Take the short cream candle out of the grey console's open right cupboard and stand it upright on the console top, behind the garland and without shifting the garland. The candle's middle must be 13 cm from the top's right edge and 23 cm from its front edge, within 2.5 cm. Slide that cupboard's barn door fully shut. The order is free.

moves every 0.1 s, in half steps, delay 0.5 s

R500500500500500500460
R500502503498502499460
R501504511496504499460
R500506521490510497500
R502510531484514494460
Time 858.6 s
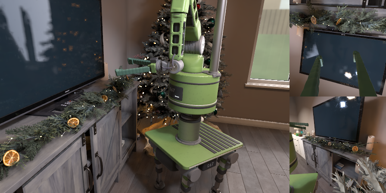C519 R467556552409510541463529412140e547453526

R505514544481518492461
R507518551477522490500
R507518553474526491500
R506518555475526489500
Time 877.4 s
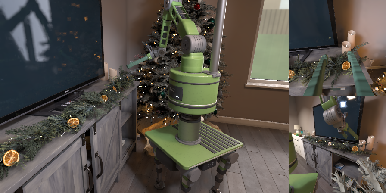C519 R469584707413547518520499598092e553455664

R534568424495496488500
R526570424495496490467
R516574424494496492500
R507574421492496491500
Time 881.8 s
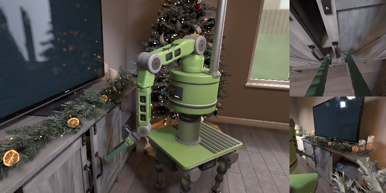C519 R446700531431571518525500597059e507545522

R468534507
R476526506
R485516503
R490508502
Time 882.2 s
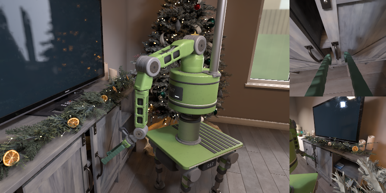C519 R439706532431571518525500597059e506552526

R494504500
hold
hold
R500500500500500500460
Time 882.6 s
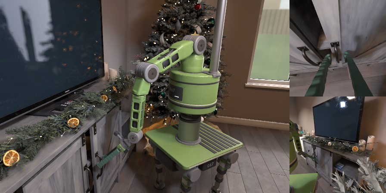C519 R432713534431571518525500597059e505561532

R500500500500500500460
R500500500500500500460
hold
hold
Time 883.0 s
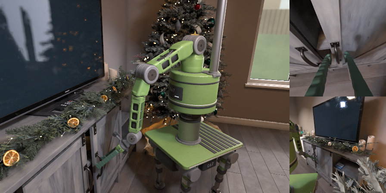C519 R431715534431571518525500597059e504562533

R500500500500500500460
R500500500500500500460
R500500500500500500463
hold
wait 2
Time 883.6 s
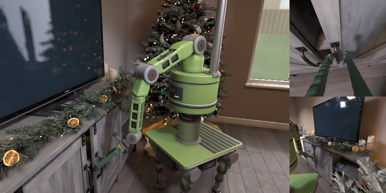C519 R431715534431571518525500597041e504562533

hold
hold
hold
hold
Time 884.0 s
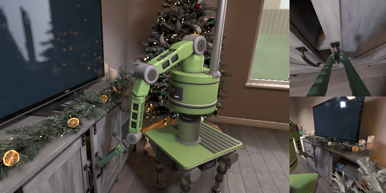C519 R430715534431571518525500597018e504562533

hold
R505500515
R509500526
R514500549
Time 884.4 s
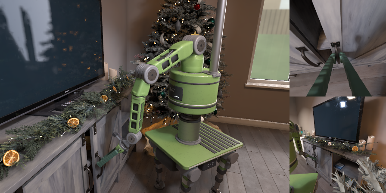C519 R430715534431571517525500597015e504563533

R518500565
R522500585
R527500600
R530500610
R530500615
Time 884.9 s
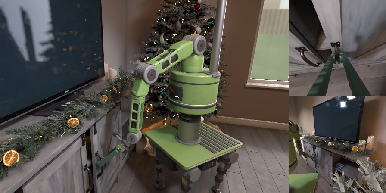C519 R431715536431571517524501597015e503562534

R530500615
R530500615
R528500614
R528500614
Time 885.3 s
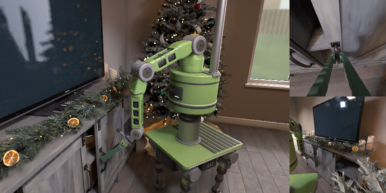C519 R436715553431571515523502597015e496560544

R528500614
R528500614
R528500614
R528500611
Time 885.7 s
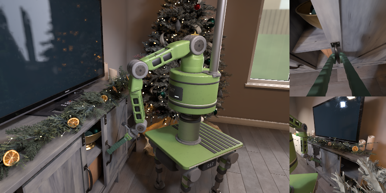C519 R441715573431571515523502597015e490560557

R525500603
R524500595
R520500584
R517500572
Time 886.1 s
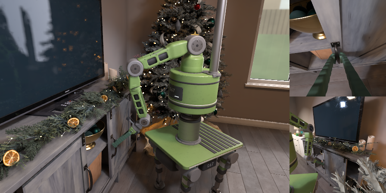C519 R447715595431571515523502597015e484562580

R513500556
R509500542
R505500531
R505500522
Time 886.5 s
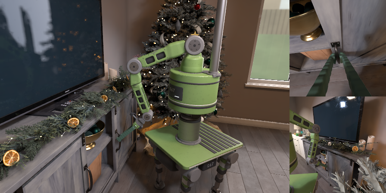C519 R452715616431571515523501597015e485563607

R501500514
hold
hold
R501500511
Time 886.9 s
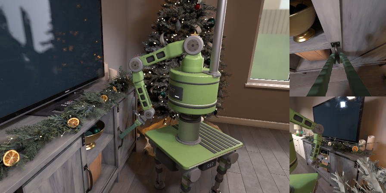C519 R455715627431571516524501597015e489563622

hold
R501500511
R501500511
R501500514
hold
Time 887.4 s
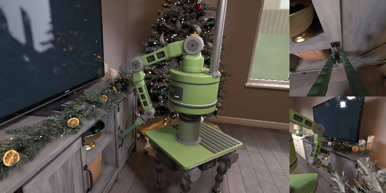C519 R456715629431571516524501597015e489563623

R501500511
R501500511
R501500514
hold
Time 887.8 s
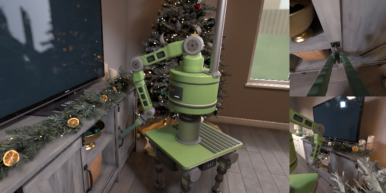C519 R456715629431571516524501597015e489563624

R501500511
R501500514
hold
R500500500500500500500
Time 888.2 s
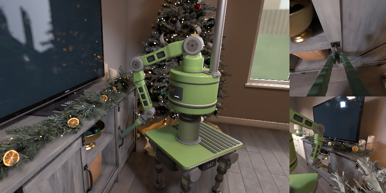C519 R456715630431571516524501597015e490563625

R499500502501502498500
hold
hold
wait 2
R499500502502500501529
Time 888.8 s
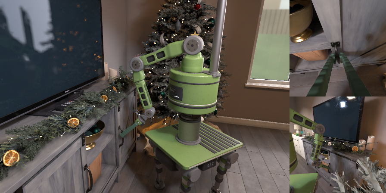C519 R456715630431571516524501597015e489563625

R499500502502502501500
hold
hold
hold
hold
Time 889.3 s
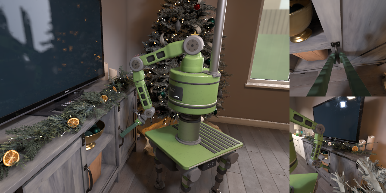C519 R456715630432571517524501597015e489563624

hold
hold
R500500500500500500518
R504494498
